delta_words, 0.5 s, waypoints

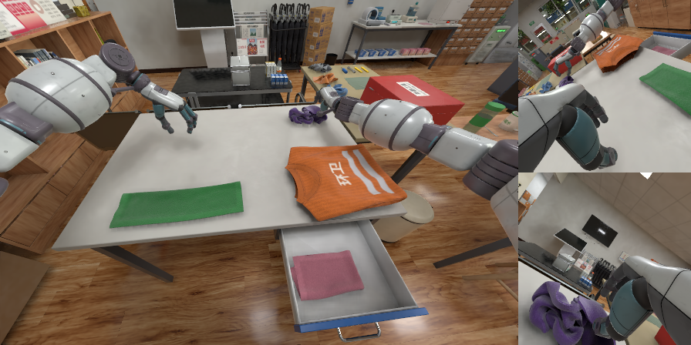R 309 448 850, -5 79 61, -6 -61 79, 44, tips 21 26 154, 30 90 154, 6 90 155. L -311 396 577, 0 100 0, -100 0 -9, 52, tips 22 -22 153, 30 -94 154, 6 -94 155. Base. Head -6 49. Camera 1350, 0 75 66, 100 0 0

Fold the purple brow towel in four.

R right 4 down 46 away 39 tipaway 3 ccw 1 close 1t500500500i500501500m500499500 L right 0 open 1t500500500i500499500 B500500500 E500500
